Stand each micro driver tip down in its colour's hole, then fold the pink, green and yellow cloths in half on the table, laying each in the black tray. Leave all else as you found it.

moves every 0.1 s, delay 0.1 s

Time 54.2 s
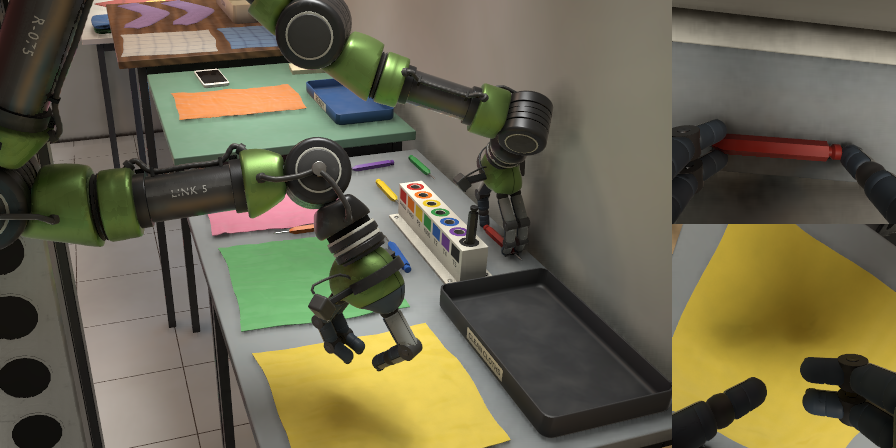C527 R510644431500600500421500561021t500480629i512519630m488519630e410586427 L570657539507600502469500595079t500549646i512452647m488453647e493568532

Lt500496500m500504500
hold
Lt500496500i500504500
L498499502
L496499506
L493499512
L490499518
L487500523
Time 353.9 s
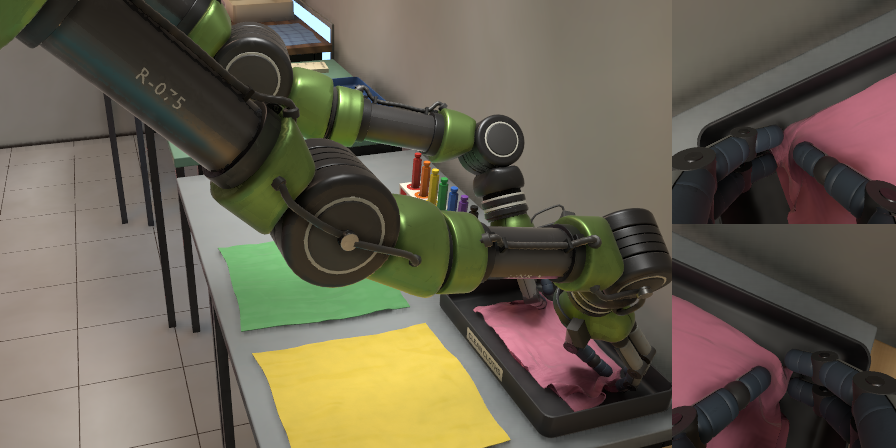C527 R589654440543589513568477430021t500478645i512516646m488516646e498575393 L575655487544589513482522404021t500521645i512483647m488482647e473570486

R501497497m500507500 L499497503i500494500m500495500
R501497497t500499500 L499497503
R501497498 L499497503
R501497498 L498497503
R500495498 L498495503
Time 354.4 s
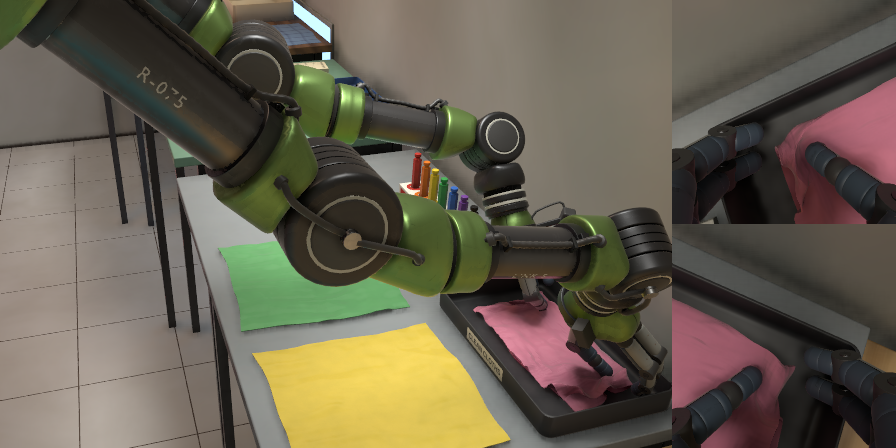C527 R590654439543589513568477430030t500475646i512523647m488523646e499574393 L576654488543589513482522404030t500524646i512477647m488477647e474570487

R500493498 L498493502
R499491497 L498491502
R499489497 L498488502
R499487496 L497486503
R500484496 L497485504
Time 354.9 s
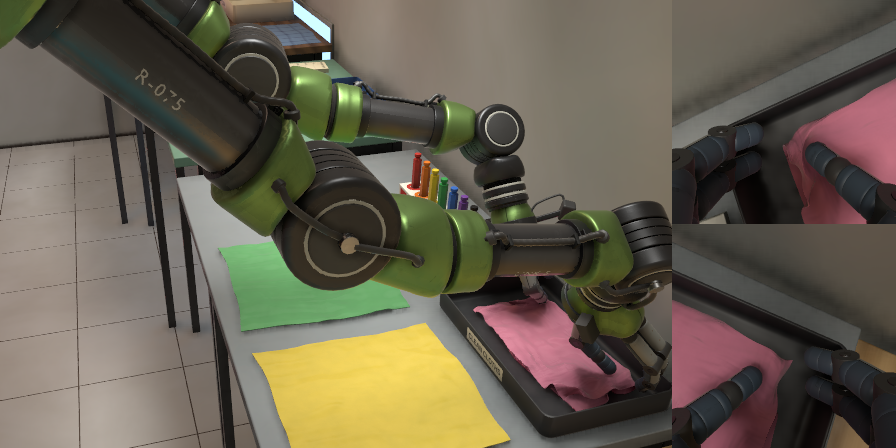C527 R591651438543589513568477430030t500475646i512523647m488523646e498575392 L576651490544589513482523404030t500524646i512477647m488477647e472572487

R500483496 L497484504
R499481496 L497481503
R495478496 L495478501
R491475496 L490475498
R485472495 L485472496
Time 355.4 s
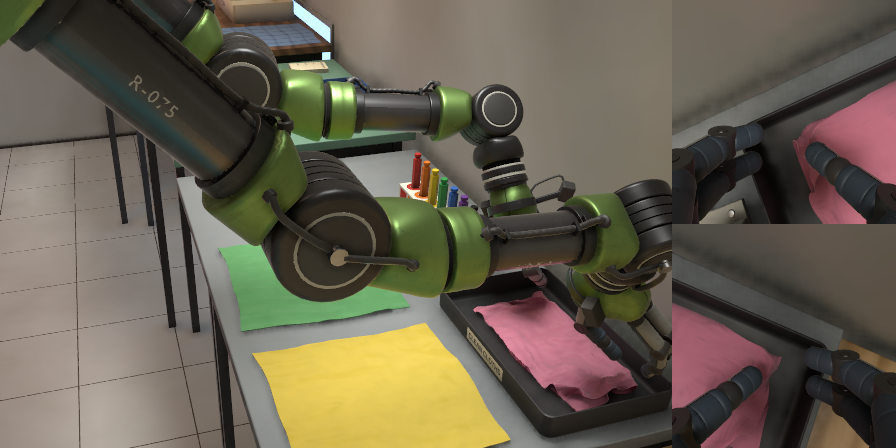C527 R590643437543589513568477430030t500475646i512523647m488523646e495578390 L574644491543589513482522404030t500524646i512477647m488477647e468575487

R481473495 L481472494
R484479496 L484479495
hold
L495496499500500501500
hold
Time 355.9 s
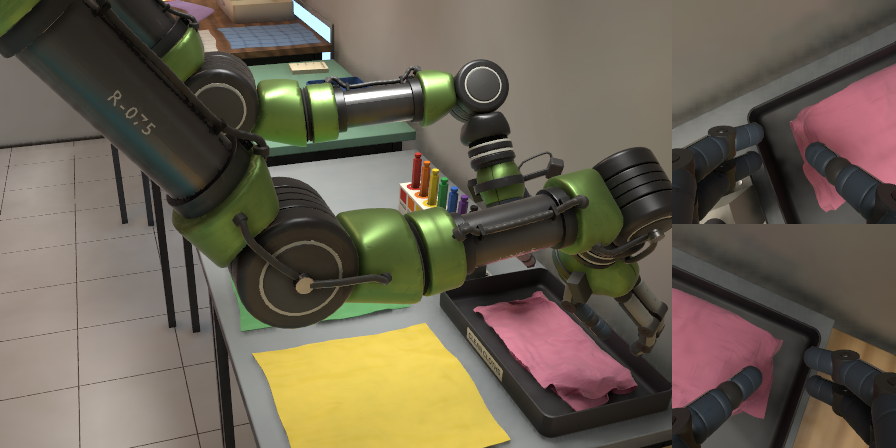C527 R585636435544589513568477430030t500475646i512523647m488523646e490582389 L569636489543589513482523404030t500524646i512477647m488477647e462580486

hold
hold
R493496498t500496500i500505500m500505500 L493495498t500504500i500496500m500496500
R486493496 L487493497
R475490494500502502500 L477490494499498500500m500496500
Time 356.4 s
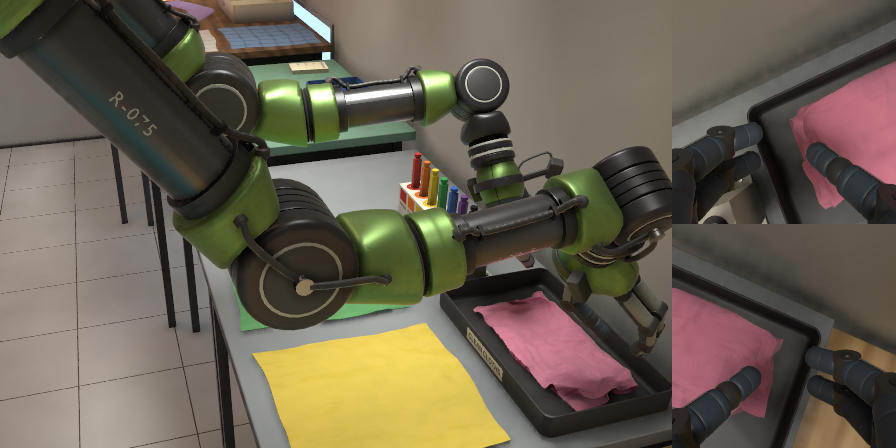C527 R584635435543589513568477430036t500473646i512526647m488526647e489583388 L568636489543589513482522404036t500527646i512474647m488474647e461581486

R466489493500506503500 L467489492498495502500
R458489493501511505500 L459489491496489503500
R452491493502515507500 L454491490495485505500
R450493494502518508500 L453493491494482506500
R451495494502519509500 L454496491493481506500
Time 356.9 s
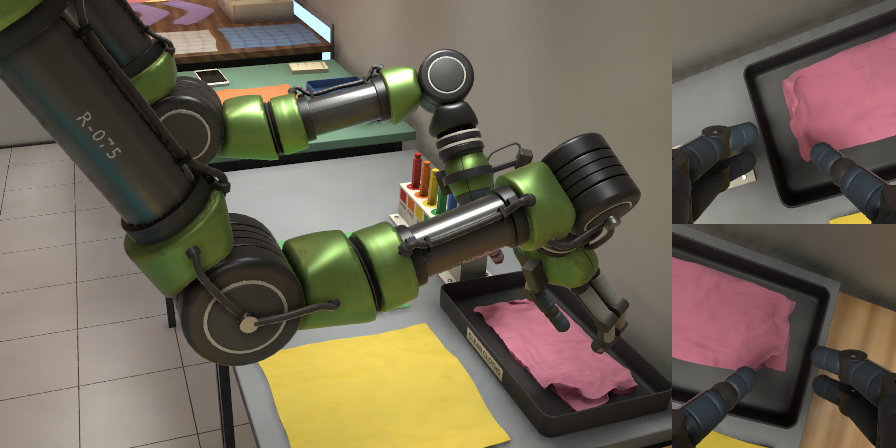C527 R568632432539592509558483420039t500472646i512528647m488528647e476591385 L553632485537592514495517402038t500528646i512473647m488472647e448589483

R453498494502520509500 L456498492493480507500
R455500495502519510500 L457500492493480507500
R455501495502519510500 L457501492493480507500
R455502495502519510500 L457502492493481506500
R455503494502520509500 L457503492493481506500
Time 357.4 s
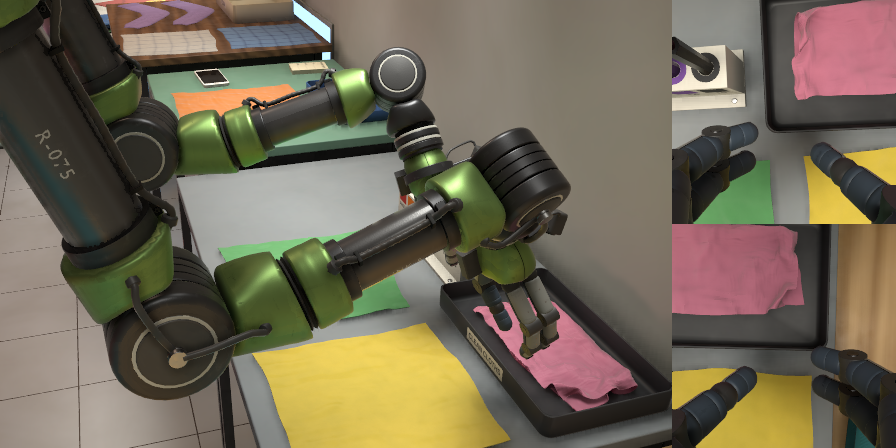C527 R550632430528596502536491407039t500472646i512528647m488528647e462596381 L536632482525596513521508403038t500528646i512473647m488472647e434595481

R456504494502520509500 L458504492493481506500
R456506494502520509500 L458506493493480507500
R456507494502520509500 L458507493493480507500
R455508494502519509500 L457509492493480507500
R454509493502519509500 L456510491494481506500
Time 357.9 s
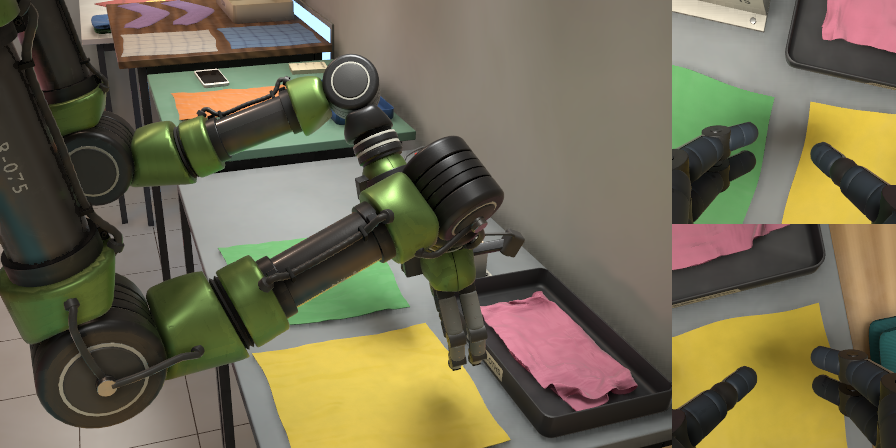C527 R532634428516599499510497401039t500472646i512528647m488528647e448599376 L519635479513599509546502411038t500528646i512473647m488472647e420599479

R452511492502519509500 L454512490494481506500
R451513491502519509500 L453513490494481506500
R453514491502518508500 L454514490494482506500
R457515491502516507500 L457515490494484506500
R464514492502512506500 L464514491495488504500
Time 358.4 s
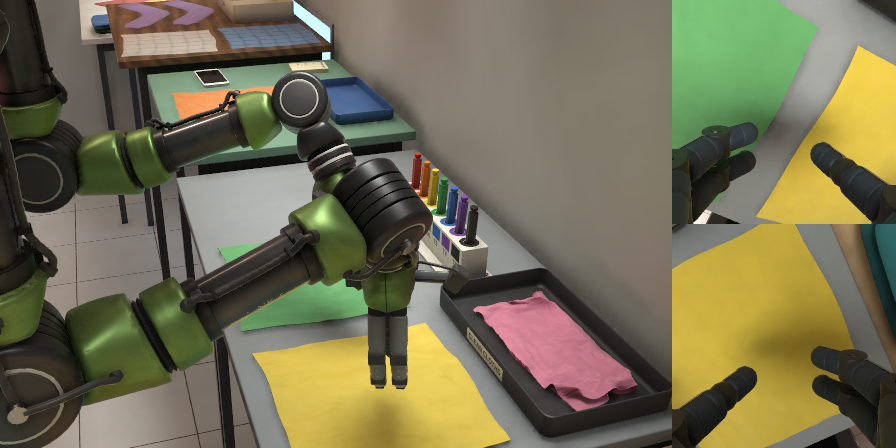C527 R513639424504600499485499401039t500472646i512528647m488528647e433600369 L500640475503600503567500426038t500528646i512473647m488472647e403600477

R473511493501509504500 L473511493497492503500
R483507495 L483507496498495502500
hold
hold
hold
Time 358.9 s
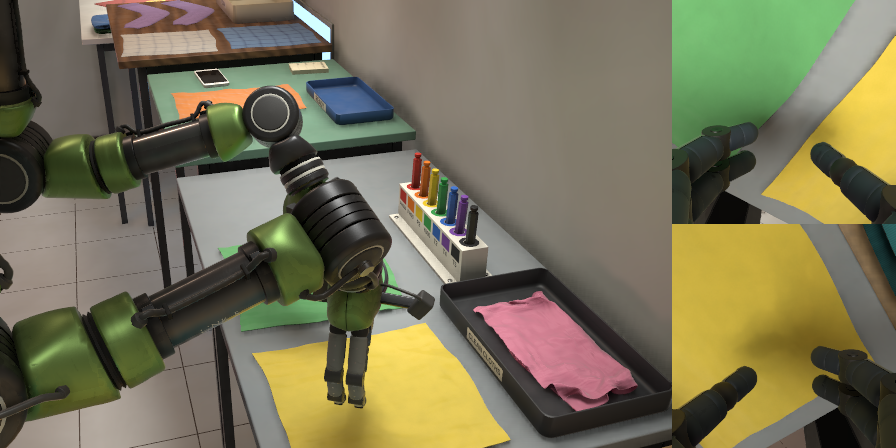C527 R506643422500600499477499403039t500472646i512528647m488528647e427599366 L493643473500600499573500431038t500528646i512473647m488472647e396599476

L499500499
hold
B499503500
B497511500
B493523500
R497499503500500500500 B489536500
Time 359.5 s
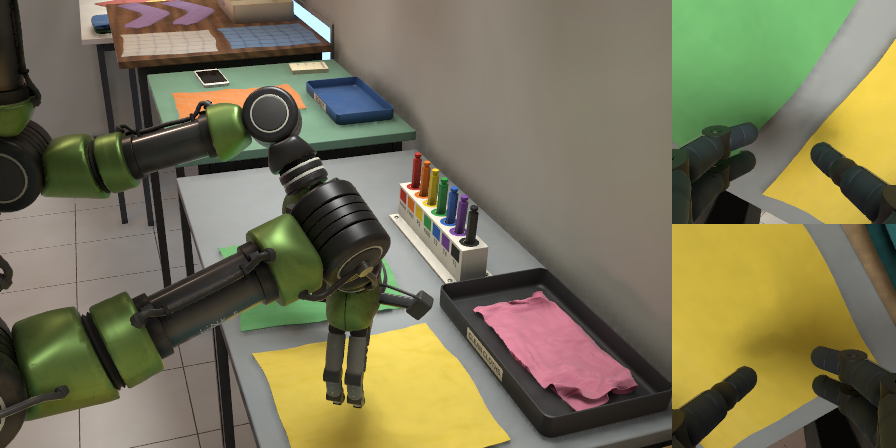C527 R505643424500600500477500403039t500472646i512528647m488528647e424599370 L492643475500600500573500431038t500528646i512473647m488472647e393599480

B486547499
B484555499
B482560500
B481562500
B481562500
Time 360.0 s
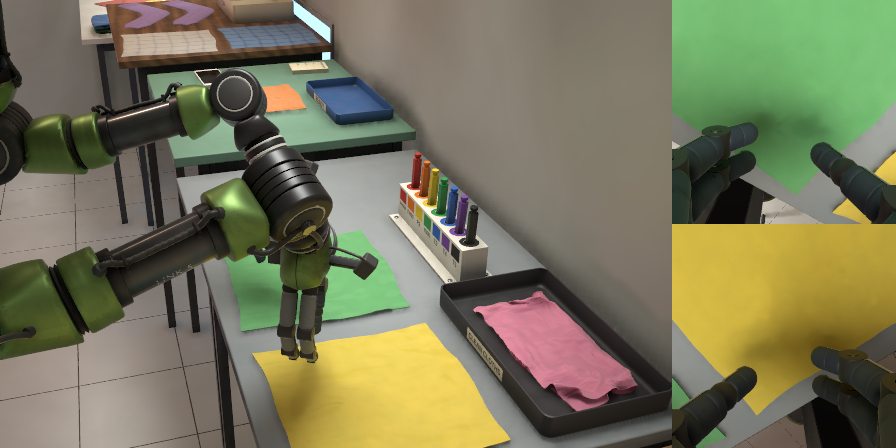C527 R489643449500600500477500403039t500472646i512528647m488528647e407599395 L476643499500600499573500431038t500528646i512473647m488472647e376599505

B482559499
B484554500
B486546500
B489536500
R501500497 L501499498501500500500 B493525499
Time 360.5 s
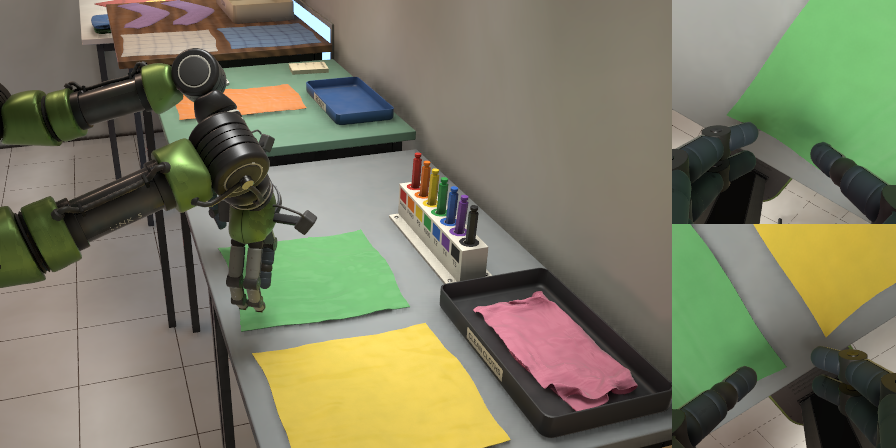C527 R472642474500600499477499403039t500472646i512528647m488528647e392599418 L459643525500600499573499431038t500528646i512473647m488472647e361599528

B497512500
hold
hold
hold
hold
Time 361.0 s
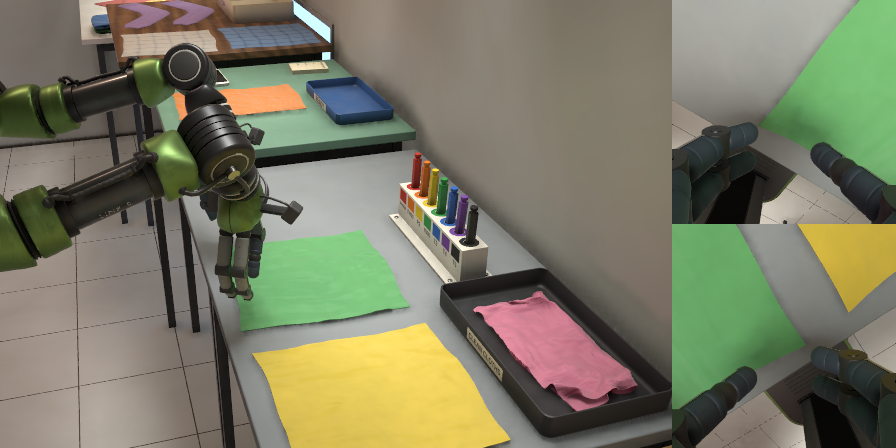C527 R470643476500600500477500403039t500472646i512528647m488528647e390599420 L458643527500600500573500431038t500528646i512473647m488472647e360599531

hold
hold
hold
hold
hold
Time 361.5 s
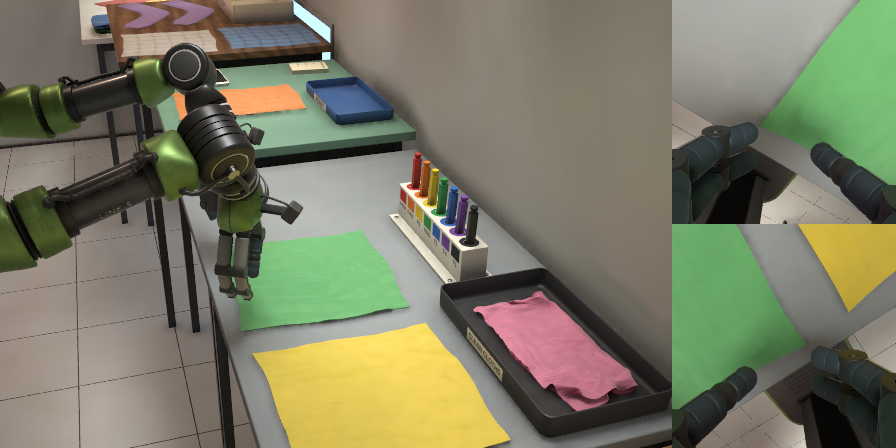C527 R470643477500600500477500403039t500472646i512528647m488528647e390599421 L457643528500600500573500431038t500528646i512473647m488472647e359599531

R499504499 L499504499
R498509500 L497509499
R497516501 L496516498
R497522501 L495521497
R498526501 L495525496
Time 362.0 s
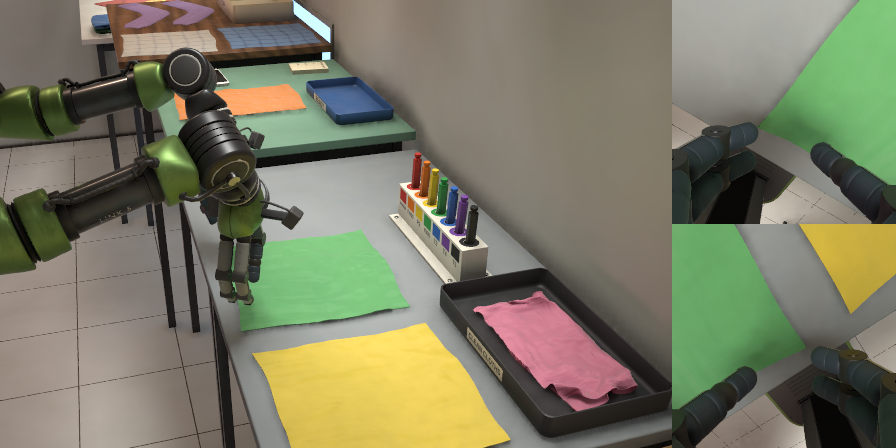C527 R469646477500600500477500403039t500472646i512528647m488528647e389599420 L457646528500600500573500431038t500528646i512473647m488472647e358599531

R498527500 L496526497
R498524500 L497523497
R498518500 L498518498
R499511500 L498512499
hold
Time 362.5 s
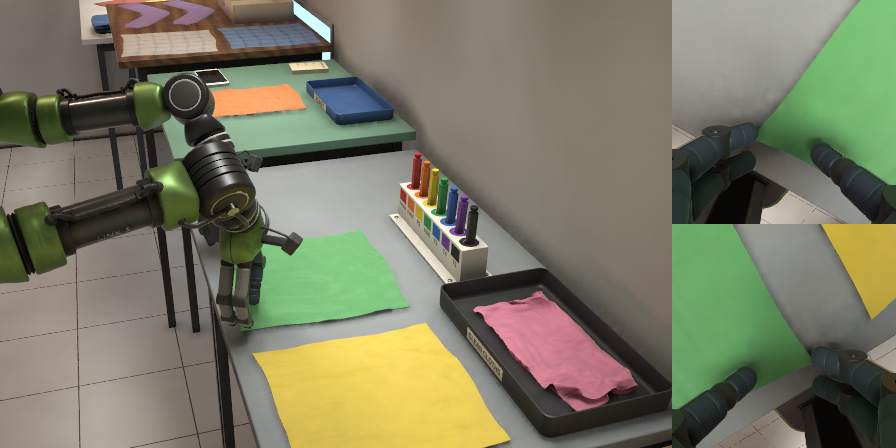C527 R469655477500600500477499403039t500472646i512528647m488528647e389599420 L456655527500600500573500431038t500528646i512473647m488472647e357599531

R499502500
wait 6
L500500500
hold
hold
hold
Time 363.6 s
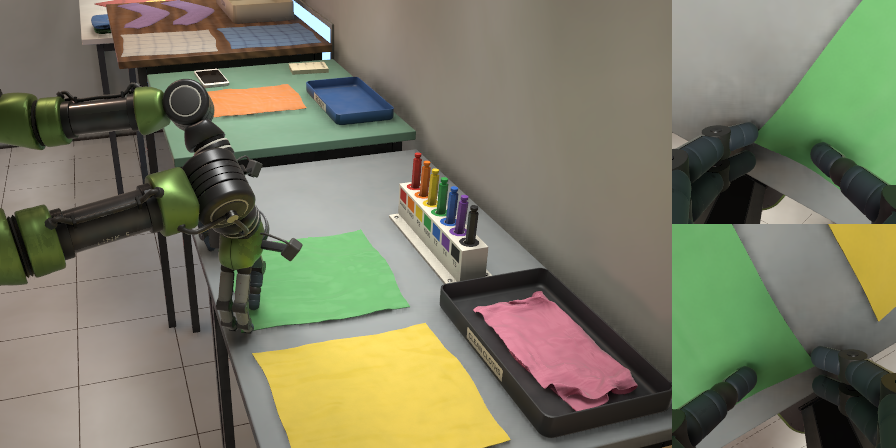C527 R469656477500600500477500403039t500472646i512528647m488528647e389599420 L456657527500600500573500431038t500528646i512473647m488472647e357599531

hold
R499500499 L499500499
R499502499 L499501499
R499503499 L499502500
R499503500 L499503500
R499503500 L499503500
R499503500 L499504500
R499504500 Lt500501500
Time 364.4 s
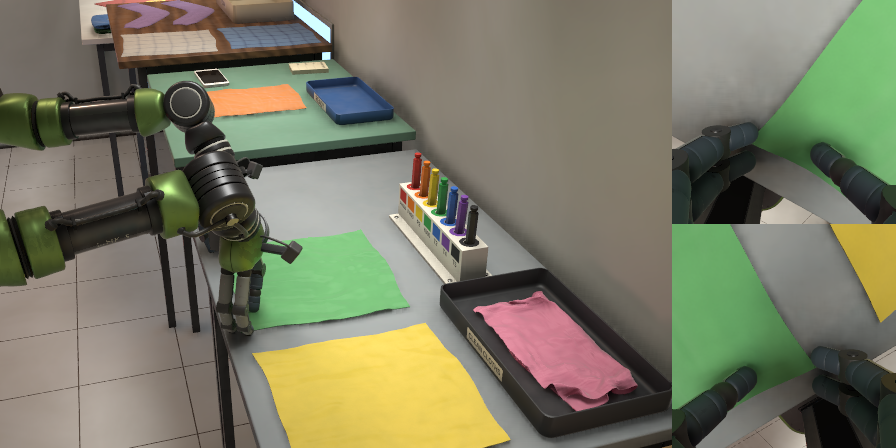C527 R469657477500600500477500403039t500472645i512528647m488528647e389599420 L456657527500600500573500431038t500528646i512473647m488472647e357599531

L499503500
R499504501 L499502499
R499503502 L500502498i500499500
R498503503t500498501i500499500 L500502497
R498502503m500499500 L500503496
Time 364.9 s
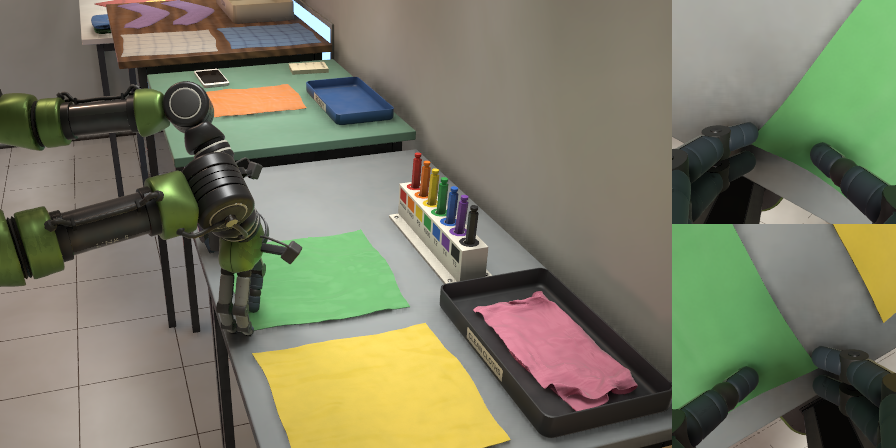C527 R469658478500600500477500403038t500473645i512529647m488528647e389599420 L456658526500600500573500431038t500528645i512473647m488472647e357599531

R497502504 L500503495m500501500
R497502504t500495501i500497500 L500502494t500503501
R497502504 L500502494m500503500
R497502504t500494501 L500502495t500504501
Rt500493501 L500502496t500505501
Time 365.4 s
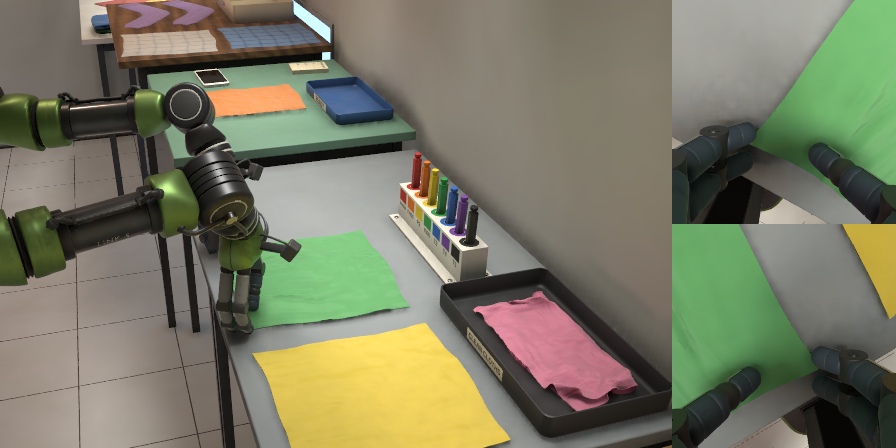C527 R469658479500600500477500403036t500474645i512528647m488528647e389599420 L456658525500600500573500431038t500526645i512472647m488471647e358599531

Lm500503500
Rt500493501 Lt500505501
Lt500505501
Rt500493501 Lt500505501m500503499
Lt500505501
Rt500502501i500494500m500495500 Lt500497501i500505500m500506500
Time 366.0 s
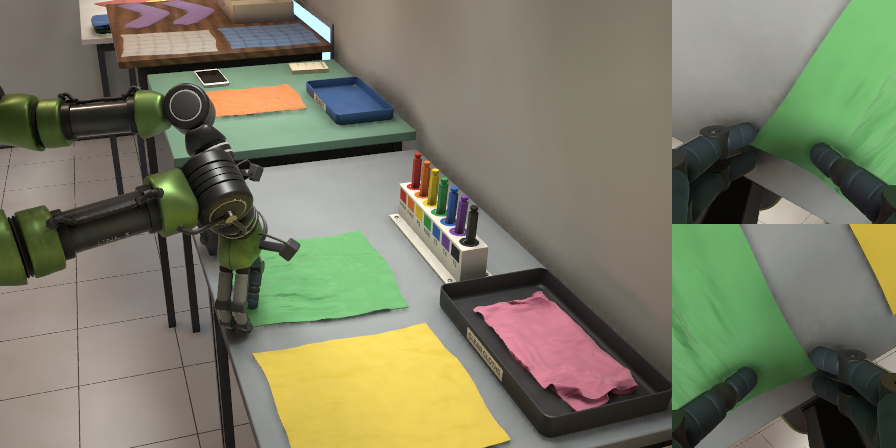C527 R468658479500600500477500403039t500471645i512527647m488527647e390599420 L456658524500600500573500431038t500528645i512472647m488474646e358599531

Rt500504501 Lt500496500
Rm500495500 Lt500495500i500505500
Rt500505500i500495500m500495500 L499502500501500501500t500495500i500505500m500505500
Rt500506500i500495500m500495500 Lt500498500i500505500m500505500
Rt500506500i500495500m500495500 L498503501t500500499i500505500m500505500
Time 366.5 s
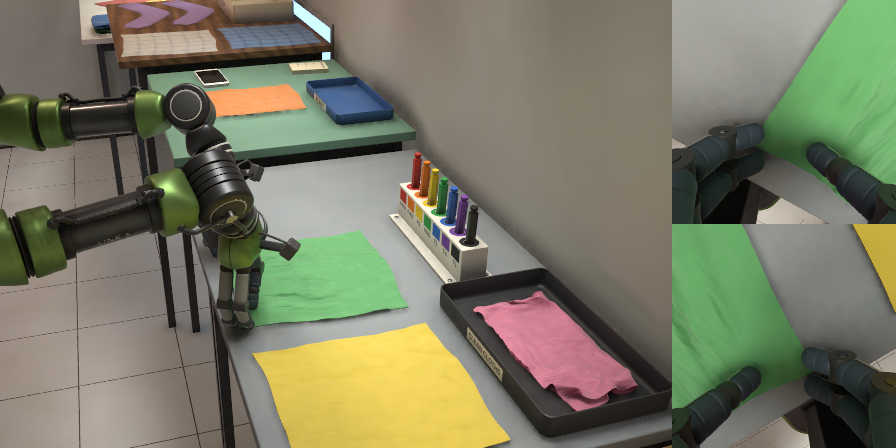C527 R468658480500600500477500403028t500475646i512521647m488520647e390599420 L457657524500600500573500431028t500525646i512479647m488481647e358599531

Rt500506500i500494500m500495500 Li500505500m500505500
Rt500506499i500494499m500495500 Li500505500m500505500
R499503499t500507499i500494500m500495500 Lt500501500i500505500m500505500
Ri500495500m500495500 Li500506500m500505500
Rt500506500i500495500m500495500 Li500506500m500506500
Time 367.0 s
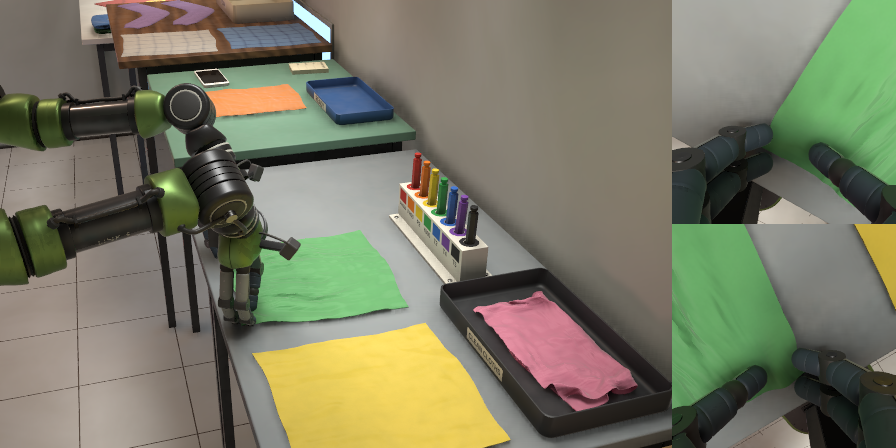C527 R468658480500600500477500403016t500480646i512513647m488513647e390599420 L456657524500600500573500431025t500527645i512484647m488486647e358599531

Rt500506500i500494500m500495500 Lt500501500i500506499m500506499
Rt500506500i500494500m500495500 L500502499i500507499m500506499
Rt500507499i500494500m500495500 Lm500505500
R499503498t500508499i500494500m500495500 Li500507499m500505500
Rt500508499i500494500m500495500 Li500505500m500505500
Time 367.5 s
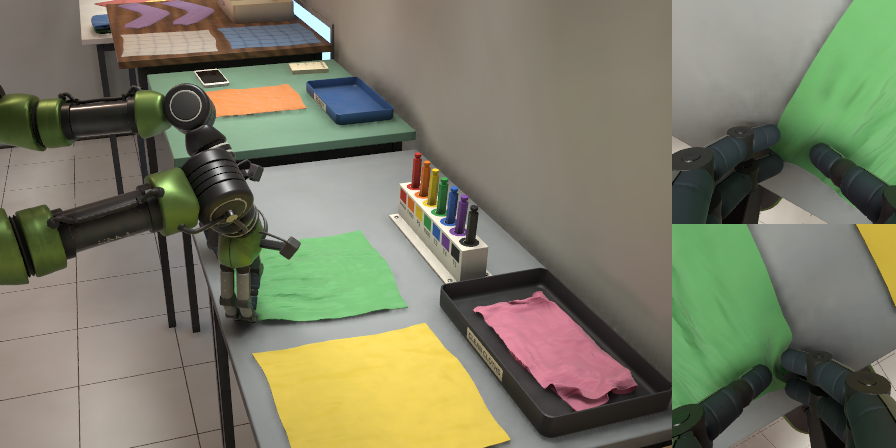C527 R469657480500600501477501403004t500484646i512505647m488506647e390599420 L457658524500600501573500431018t500527645i512490647m488494647e358599532

Rt500507499m500494500 L499502499i500505500m500505500
Rt500508499 Li500505500m500506500
Rt500508499i500497499 Li500505500
Rt500509499 Li500505500
Rt500507497i500495498m500495498 Lt500497500i500502499m500505498
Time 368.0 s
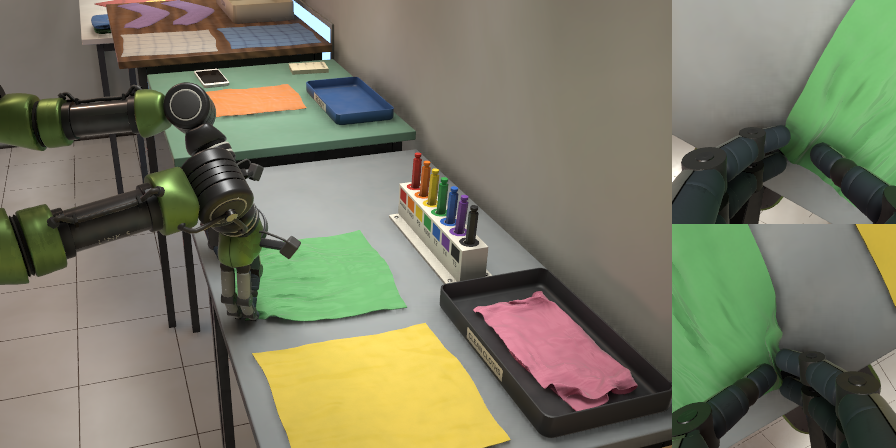C527 R469657481500600501477501403000t500486648i512503648m488503648e390599420 L456657525500600501573501431015t500528645i512497647m488495648e358599532

R499503497t500512495i500492496m500491496 Lt500492498i500505497m500509496
Rt500516492i500489494m500487494 L500502498t500487497i500508496m500513494
Rt500518492i500488494m500487493 Lt500488497i500508496
L499501500m500507497
R499502499t500516493 L499501500t500493498i500505498
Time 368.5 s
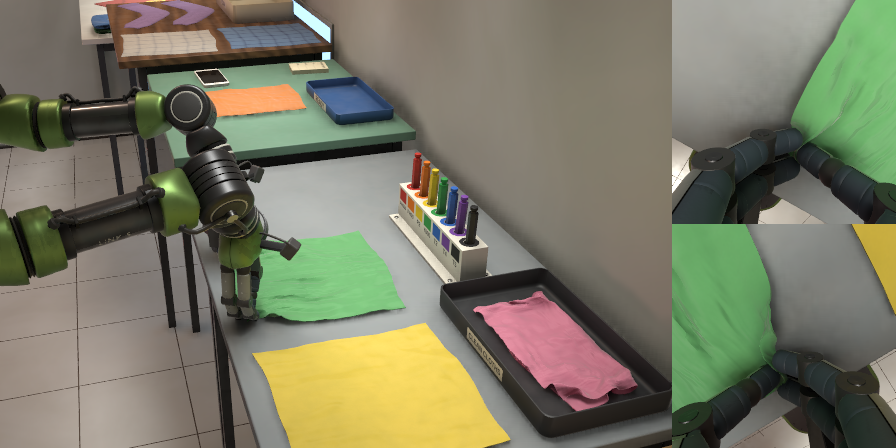C527 R469657480500600500477500403000t500489646i512501646m488500647e390599420 L457658524500600501573501431000t500518643i512504643m488505644e358599532

hold
L499502500i500504499
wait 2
R499499499 L499499500i500504498
R499496499 L499496501
R499492500 L499491501
R500487500 L500486501
R501483501 L501482500
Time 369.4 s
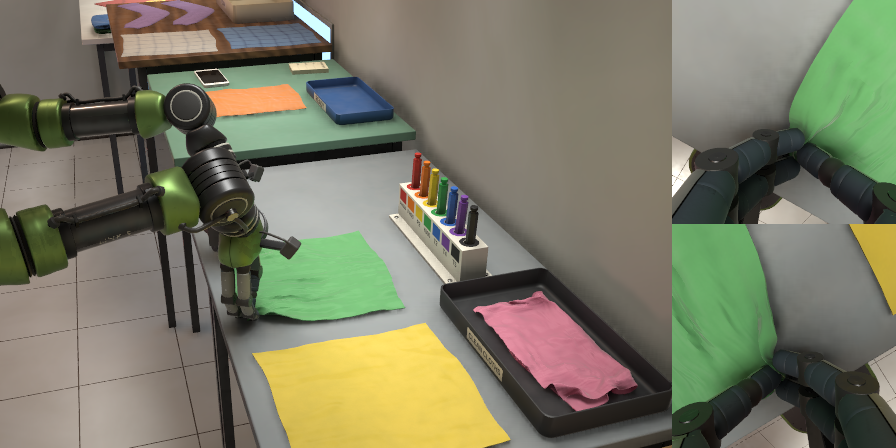C527 R469656480500600500477500403000t500489646i512501646m488500647e390599420 L457657524500600500573501431000t500518643i512505644m488505644e358599531

R502480501 L502480500
R503479501 L502479501
R504479501 L502479501
R504480501 L502480502
R504482501 L503481502
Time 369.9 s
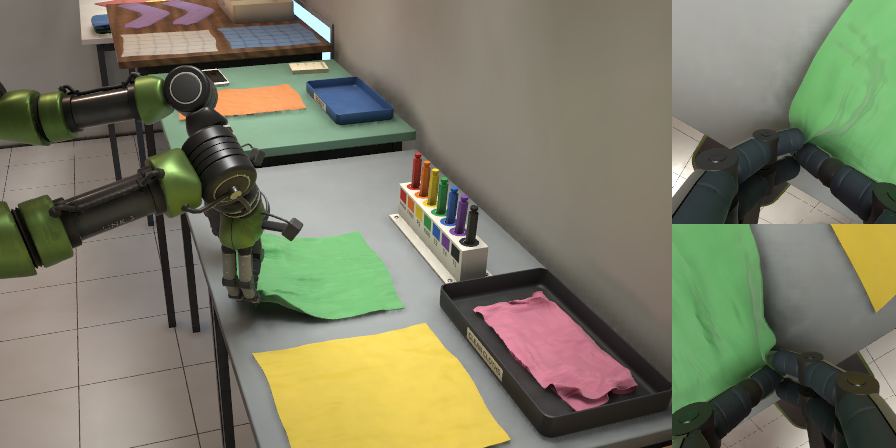C527 R470649480500600500477500403000t500489646i512501646m488500647e391599421 L458649525500600501573501431000t500518643i512505644m488505644e359599532

R503486501 L502485502
R502489501 L502488501
hold
L500496500
hold
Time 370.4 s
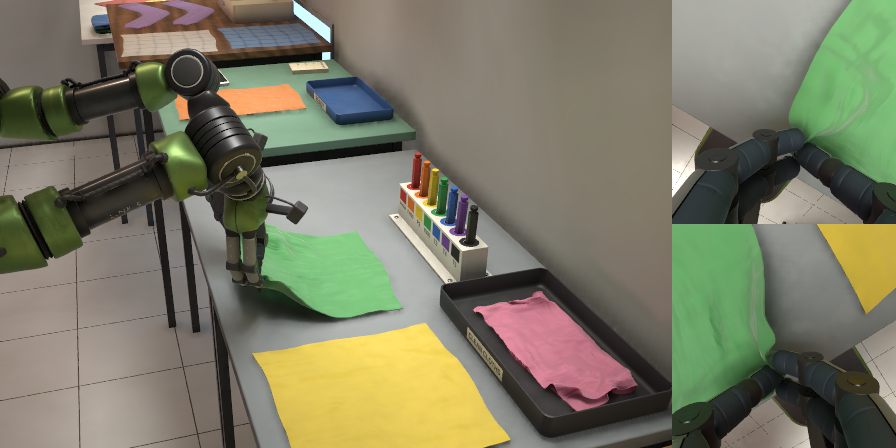C527 R471644481500600500477500403000t500489646i512501646m488500647e393599422 L459644525500600501573501431000t500518643i512505644m488505644e361599532

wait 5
R500500500
hold
hold
hold
R500496500 L500496500
R501492501 L501492500
R502487501 L503487501
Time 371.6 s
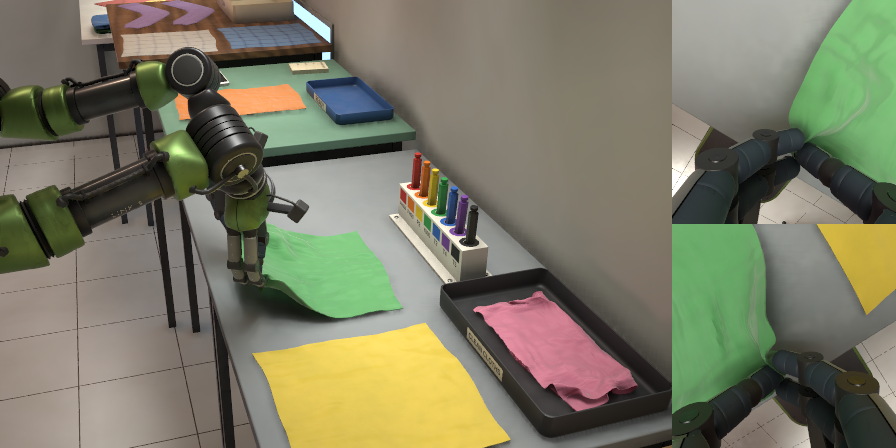C527 R471643481500600500477500403000t500489646i512501646m488500647e393599422 L459643525500600501573501431000t500518643i512505644m488505644e361599532

R503483501 L504483501
R505479501 L505479502
R506476502 L505476502499500500500
R506474502 L506474502
R506474502 L507474502
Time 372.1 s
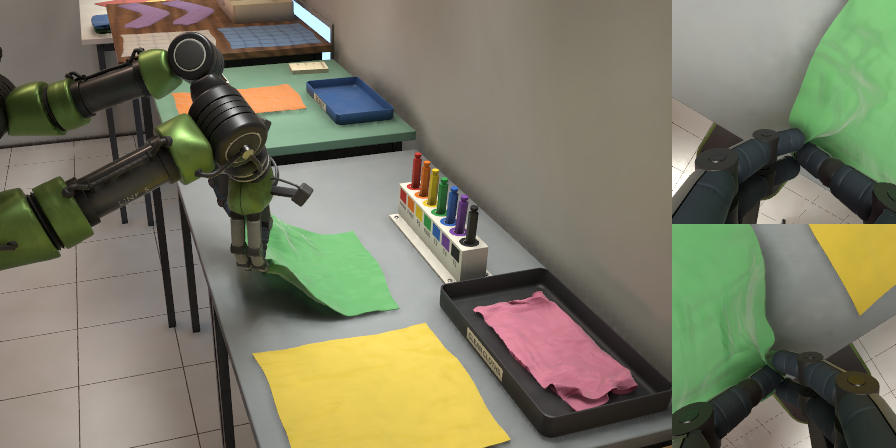C527 R473636482500600500477500403000t500489646i512501646m488500647e397600424 L461636526500600500573500431000t500518643i512505644m488505644e365600532

R507473502 L507474502
R507474502 L507473502
R508473502 L507474502
R507474502 L507474502
R507473502 L508474502
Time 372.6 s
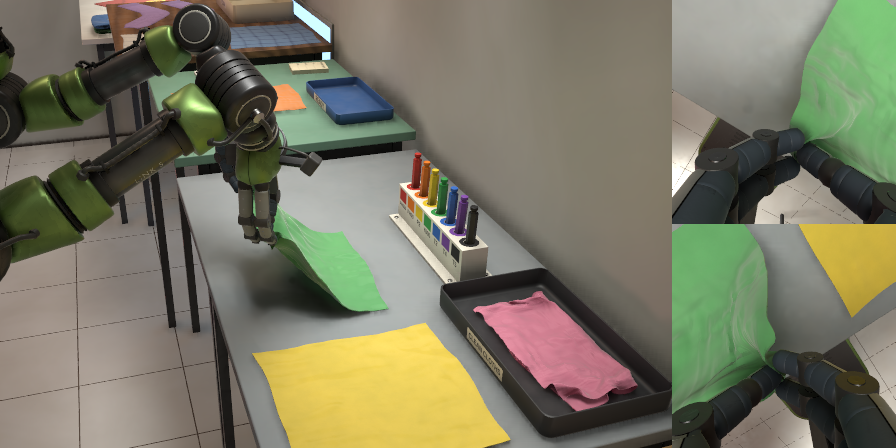C527 R477626483500600500477500403000t500489646i512501646m488500647e402600427 L464626527500600500573500431000t500518643i512505644m488505644e371600532

R507474502 L507474502
R508474502 L508473502
R508474502 L507474502
R508473502 L508474503
R508474502 L508474503
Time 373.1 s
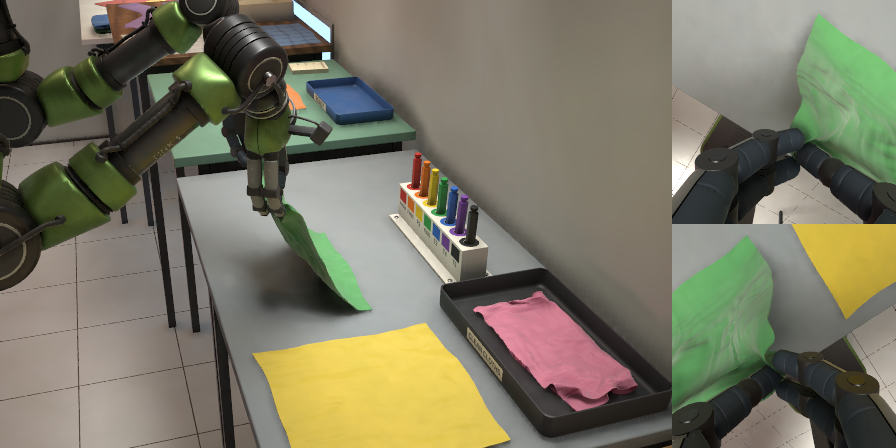C527 R480615483500600500477500403000t500489646i512501646m488500647e409599431 L467615528500600500573500431000t500518643i512505644m488505644e379599533

R508474502 L508474503
R509474503 L508474502
R508475503 L508476502
R507478502 L508478502
R506482501 L506482502
